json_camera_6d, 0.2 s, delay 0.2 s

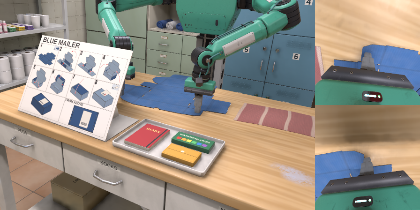R -158 -53 1259, -5 92 40, -93 -19 32, 0. L 159 18 1150, -4 92 39, -93 -17 33, 0. Base. Camera 468, 4 -92 -39
{"right": {"position": [-0.158, -0.053, 1.259], "rotation": [-0.370, 0.352, -0.860, -0.928, -0.194, 0.319], "gripper": 0.000}, "left": {"position": [0.159, 0.018, 1.150], "rotation": [-0.374, 0.345, -0.861, -0.927, -0.174, 0.333], "gripper": 0.000}, "base": [0.000, 0.000, 0.000]}

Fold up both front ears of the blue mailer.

{"right": {"position": [-0.124, -0.081, 1.233], "rotation": [-0.365, 0.354, -0.861, -0.930, -0.180, 0.320], "gripper": 0.000}, "left": {"position": [0.156, 0.023, 1.154], "rotation": [-0.375, 0.347, -0.860, -0.926, -0.182, 0.330], "gripper": 0.000}, "base": [0.000, 0.000, 0.000]}
